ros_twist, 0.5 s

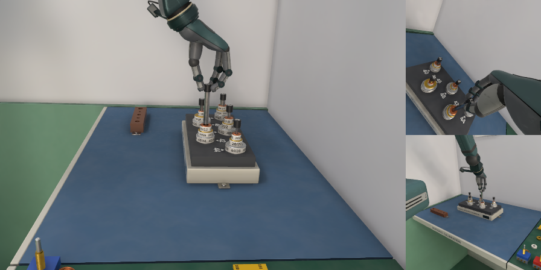R 662 -113 185, 0 0 -100, 98 -21 0, 8, tips 15 35 125, 24 57 126, 6 59 125. Camera 284 -807 356, 45 83 -34, 89 -46 5

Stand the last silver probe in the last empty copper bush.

twist: {linear: {x: 0.000, y: 0.000, z: -0.011}, angular: {x: 0.00, y: 0.00, z: 0.00}}
gripper: {position: 0.000}
thumb: {thumb_x: -0.002, thumb_y: 0.001, thumb_z: 0.000}
index: {index_x: 0.000, index_y: 0.000, index_z: 0.000}
middle: {middle_x: 0.000, middle_y: 0.000, middle_z: 0.000}
